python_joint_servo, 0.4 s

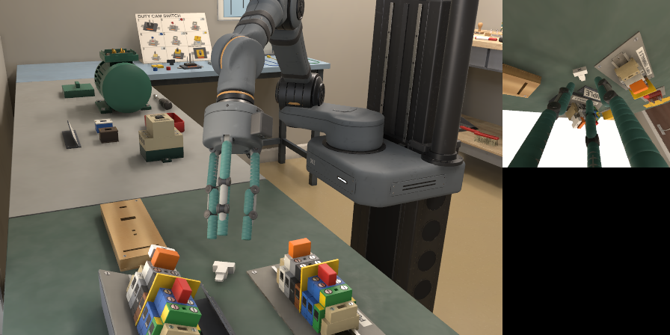R joints 59 -105 34 84 11 34 -64, 508 310 71, 27 51 -82, -96 13 -23, 49. Torso joints 576. Base. Camera 756 975 437, -37 -86 -35, -92 40 1
arm.servo_j([1.034, -1.829, 0.595, 1.463, 0.188, 0.602, -1.114])
arm.gripper.move(0.049)
torso.move(0.576)
base.move(0.000, 0.000, 0.000)

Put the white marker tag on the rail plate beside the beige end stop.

arm.servo_j([1.046, -1.838, 0.593, 1.476, 0.178, 0.577, -1.122])
